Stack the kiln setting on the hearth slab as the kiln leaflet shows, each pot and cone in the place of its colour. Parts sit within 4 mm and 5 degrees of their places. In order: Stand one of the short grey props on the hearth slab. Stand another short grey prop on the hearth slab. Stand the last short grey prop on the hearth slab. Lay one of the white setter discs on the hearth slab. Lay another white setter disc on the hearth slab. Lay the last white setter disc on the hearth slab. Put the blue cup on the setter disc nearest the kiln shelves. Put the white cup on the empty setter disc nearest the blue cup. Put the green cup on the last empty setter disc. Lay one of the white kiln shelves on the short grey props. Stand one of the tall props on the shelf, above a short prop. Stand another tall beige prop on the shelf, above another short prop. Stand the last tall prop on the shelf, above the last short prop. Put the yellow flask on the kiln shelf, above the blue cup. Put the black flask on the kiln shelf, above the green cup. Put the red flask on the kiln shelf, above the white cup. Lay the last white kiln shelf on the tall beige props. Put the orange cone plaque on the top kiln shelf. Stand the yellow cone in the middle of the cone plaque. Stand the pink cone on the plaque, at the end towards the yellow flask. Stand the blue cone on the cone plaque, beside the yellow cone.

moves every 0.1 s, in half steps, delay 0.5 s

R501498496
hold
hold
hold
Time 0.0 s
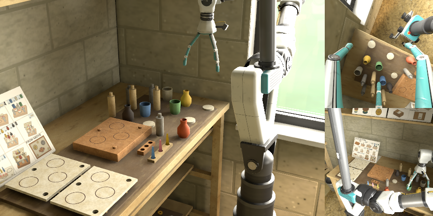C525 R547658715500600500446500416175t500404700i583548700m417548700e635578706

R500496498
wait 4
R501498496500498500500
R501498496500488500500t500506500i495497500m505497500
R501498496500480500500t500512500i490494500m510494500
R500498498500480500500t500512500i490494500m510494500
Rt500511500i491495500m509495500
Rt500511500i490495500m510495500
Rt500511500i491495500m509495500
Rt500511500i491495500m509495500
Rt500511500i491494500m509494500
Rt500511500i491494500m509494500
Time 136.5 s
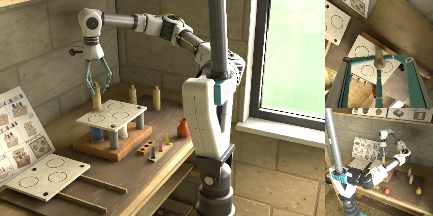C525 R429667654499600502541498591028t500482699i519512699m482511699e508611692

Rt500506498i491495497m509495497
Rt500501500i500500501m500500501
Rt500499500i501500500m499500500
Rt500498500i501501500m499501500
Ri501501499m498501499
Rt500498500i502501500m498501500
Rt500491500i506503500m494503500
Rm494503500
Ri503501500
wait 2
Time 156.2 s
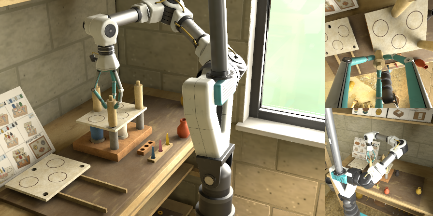C525 R450666617502600500594498534029t500480699i518510699m482511699e507590683

hold
Rt500506498i491495497m509495497
Rt500501500i500500501m501500500
Rt500499500i501500500m499500500
Rt500498500i501501500m499501500
Rt500498500i502501499m499501500
R502500498t500497500i502501500m498501500
Rt500492500i506504500m493503500
Rm494503500
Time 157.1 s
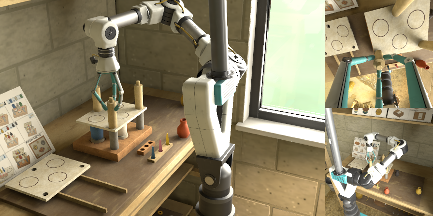C525 R450667617502600500594498534032t500479699i519511700m480512699e507591683

Rm497501500
Ri502501500
Ri501500500
hold
hold
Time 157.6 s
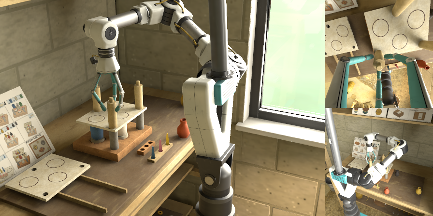C525 R450667617502600500594498534046t500471699i525515700m474515699e507591684

R500476496
R502452498t500502500i498499500m502499500
R505416505t500504499i494497499m505497499
R510392519500502500500t500501500i499499500m501499500
R523386546500506500500e556466516
R535398572500510500500t500499501e576474529
R548426599502512500500
R556454616502512500500
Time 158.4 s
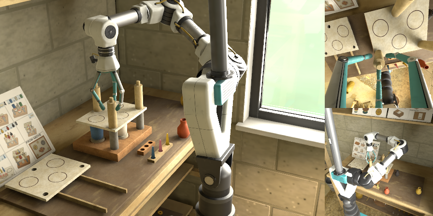C525 R450664617502600500594498534046t500471699i525515699m475515699e508589683

R559484628502512500500
R560504632500512500500
R561516630500512500500e609548556
R561524630502512500500e610550550
R561530628502512500500e608552542
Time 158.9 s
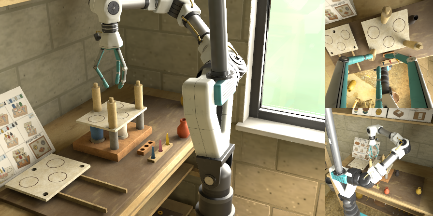C525 R455645629501600500596499529044t500472700i525514699m476514699e522585689

R559532628502514500500e603556536
R559532626502514500500e600558531
R559532628502514500500e593558523
R559532628502512500500e591556518
R559534628502512500500e590558514
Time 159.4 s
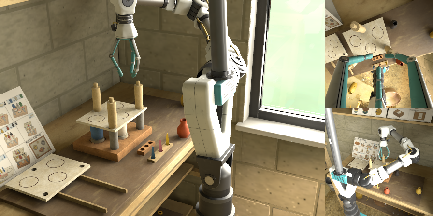C525 R467646656501600499598499521044t500472700i525514699m476514699e543594700

R559536626502512500500e584554508
R559540626502512500500e577554505
R557548622502512500500e575550501
R556556620502512500500
R553570613502514500500
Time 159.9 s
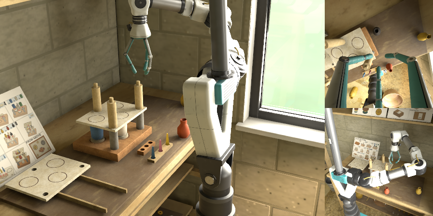C525 R478653682501600500599500513044t500472700i525514699m476514699e562605705

R549582605502512500500
R542598588502512500500
R534604569502510500500
R523598544502508502500
R513578523
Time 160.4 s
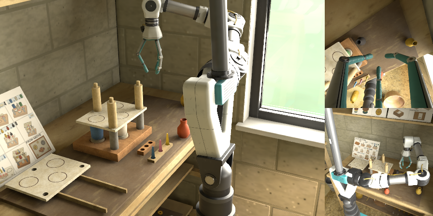C525 R489663707500600500600500504044t500472700i525514699m476514699e576614705

R505550509
hold
hold
R502500496500500500500
hold
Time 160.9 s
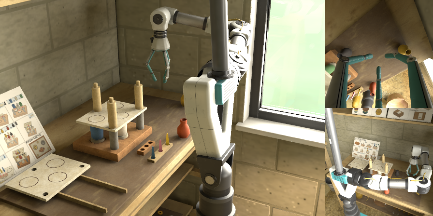C525 R496682722500600500600500497044t500472700i525514699m476514699e583622705

hold
B496503500
B486509500
R501494494 B472517500
B462523500
B459524500
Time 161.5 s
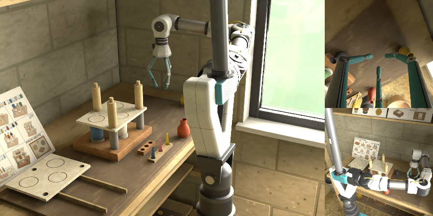C525 R497687723500600500600500496044t500472700i525514699m476514699e584623704

B464521500
B476513500
hold
hold
hold
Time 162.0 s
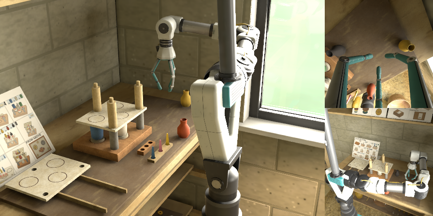C525 R504687712500600500600500496044t500472700i525514699m476514699e592623690

hold
hold
hold
hold
hold
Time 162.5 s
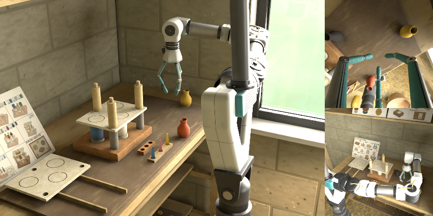C525 R509687704500600500600500497044t500472700i525514699m476514699e596623685

hold
hold
R508500515500502500500
R518504534500504500500
R530510563500508500500
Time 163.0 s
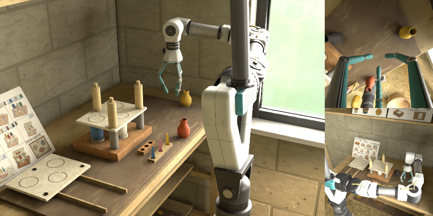C525 R509687704500600500600500496044t500472700i525514699m476514699e596623685

R540514586500510500500
R546516603502512500500
R551518613502512500500
R551518613502512500500
R551518607502512500500
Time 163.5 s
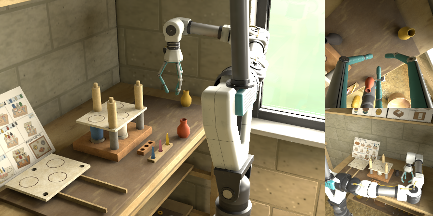C525 R511688708500600500600500495044t500472700i525514699m476514699e597624685

R543514590502510502500
R532510569502508502500
R521504540
R510498519502502500500
R504496504
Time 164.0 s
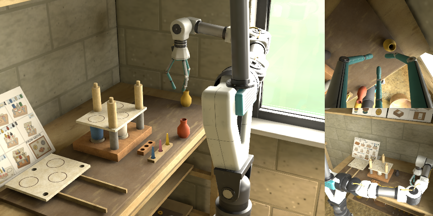C525 R520692730500600499599500487044t500472700i525514699m476514699e597625685

hold
hold
hold
hold
R503510494
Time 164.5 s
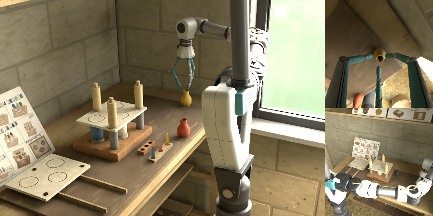C525 R524693739500600500599500483044t500472700i525514699m476514699e596625685

R507522491
R509536489
R507542491
R505536493
R504528496t500504500i498499500m502499500
R502516496t500506500i496498500m504498500
R502508496500500500500t500506500i496498500m504498500
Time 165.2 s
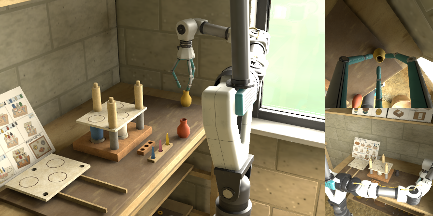C525 R525696739500600500599500483044t500472700i525514699m476514699e598626684

R500502496t500506500i496498500m504498500
Rt500506500i496498500m504498500
Rt500506500i496498500m504498500
Rt500506500i496498500m504498500
Rt500506500i496498500m504498500
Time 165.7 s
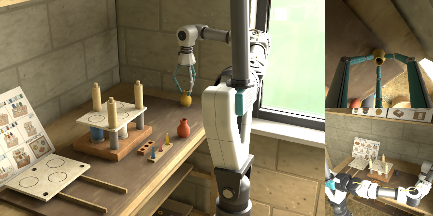C525 R526702738500600500599500483035t500477700i521512699m479512699e598627684

Rt500502499i499499500m501500500
Rt500505498i494496498m506496498
R502498498t500509497i488493496m511493496
Rt500512496i485491494m514491494
Rt500511496
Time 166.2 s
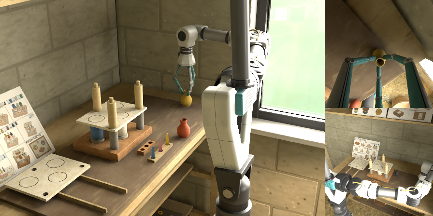C525 R525702738500600500599500483024t500485700i517510700m483510700e598627684

hold
R502496498
Rm513493496
hold
hold
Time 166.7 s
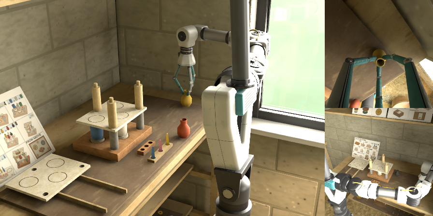C525 R526703738500600500599500483021t500486699i516510699m485509699e598627684

R493478489
R484458480
R465432460
R449418440
R435408425
R428406416
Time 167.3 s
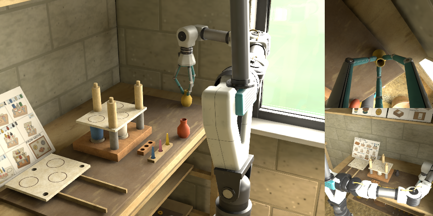C525 R526703738500600500599500483021t500487699i516510699m484509699e598627684

R423406412t500509497i485492495m514493495
R423406410
R423408410e446452504
R421406411e440448505
R423406410e440442501
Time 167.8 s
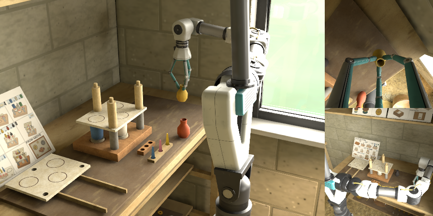C525 R517690729500600500599500483021t500487699i516510699m484509699e595624685

R423406408
R423408410
R423406410
R423406410
R423406408
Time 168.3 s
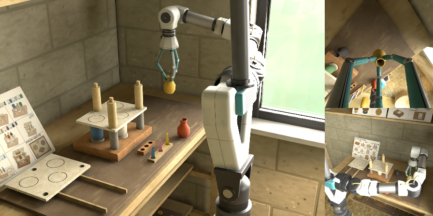C525 R502672713500600500599500483021t500487699i516510699m485510699e584615686

R421410409
R419416407
R414428403e412448474
R411442398e410452470
R407462394e410460468
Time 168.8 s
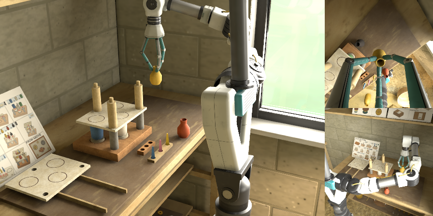C525 R486654696500600501599500483021t500487699i516510699m485510699e570605685

R407484390e407470467
R405510392
R407534394
R412554400i485493495m515493495
R416568403
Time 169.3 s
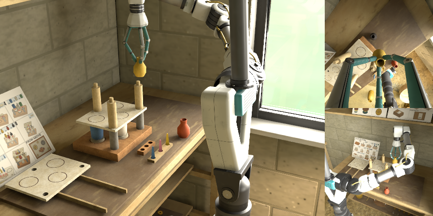C525 R469640677500600500599500483021t500487699i516510699m485510699e552594680

R421578407
R423582408
R423582412
R428580418
R440568431
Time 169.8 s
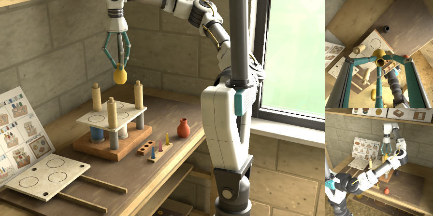C525 R451644657501600501599499483021t500487699i516510699m485510699e533593673

R455552445e453520475
R474530465e472508483
Re487502491
R497502490
hold
